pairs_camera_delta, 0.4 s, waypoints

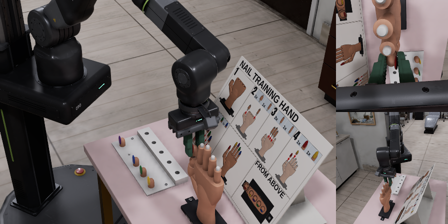R 63 89 1279, 3 79 62, -88 31 -35, 17. Camera 1018, 0 -80 -60

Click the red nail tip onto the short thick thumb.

position x=+0 y=+11 z=+8 rotation rx=-0.1 ry=+0.0 rz=-0.1 grip=-17
